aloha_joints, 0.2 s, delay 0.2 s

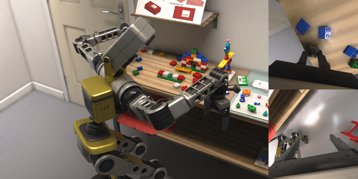R joints 25 118 -10 108 120 -97 12, 292 -447 159, 0 0 -100, 0 -100 0, 110. L joints 95 97 -85 112 -87 100 10, 311 469 31, 0 0 -100, -8 -100 0, 31. Torso joints 215. Base. Camera -455 -1324 1074, 34 76 -55, 89 -45 -8
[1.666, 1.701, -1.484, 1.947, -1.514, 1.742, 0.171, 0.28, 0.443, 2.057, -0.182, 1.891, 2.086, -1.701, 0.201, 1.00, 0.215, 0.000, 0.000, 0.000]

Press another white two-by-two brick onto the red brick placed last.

[1.670, 1.541, -1.420, 2.022, -1.456, 1.790, 0.178, 0.00, 0.443, 2.057, -0.181, 1.891, 2.086, -1.701, 0.201, 1.00, 0.215, 0.000, 0.000, 0.000]
